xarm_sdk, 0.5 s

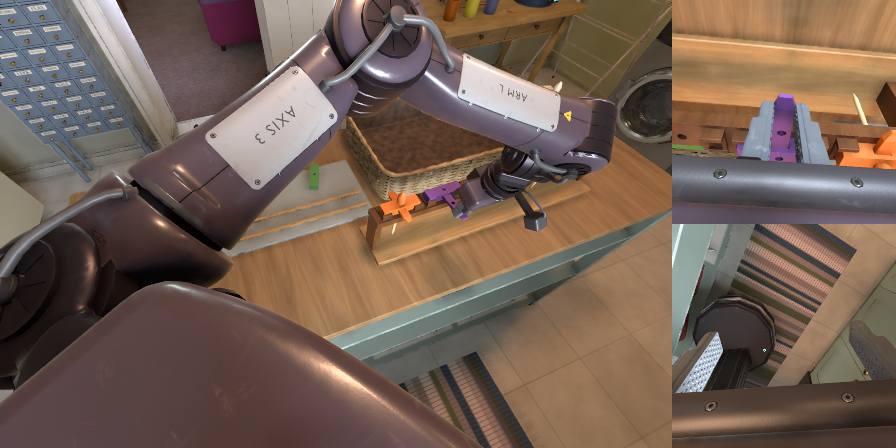R 496 -364 1176, 0 0 -100, 0 -100 0, 110. L 596 59 1041, 16 24 -96, -84 54 0, 17. Base. Head 36 54. Camera 118 44 1541, 47 35 -81, 59 -80 0
right.set_servo_cartesian([495.6, -363.6, 1175.6, 179.9, 0.1, -0.1])
right.set_gripper_position(850)
left.set_servo_cartesian([595.8, 58.9, 1040.9, 180.0, 16.7, -122.8])
left.set_gripper_position(130)
base.move(0.0, 0.0, 0.0)
head.move(36.4, 54.2)

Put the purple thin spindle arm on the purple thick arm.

right.set_servo_cartesian([495.6, -363.4, 1175.7, 180.0, 0.2, -0.1])
left.set_servo_cartesian([601.5, 68.5, 1037.9, 180.0, 20.0, -122.8])
left.set_gripper_position(0)
base.move(0.0, -0.1, 0.0)
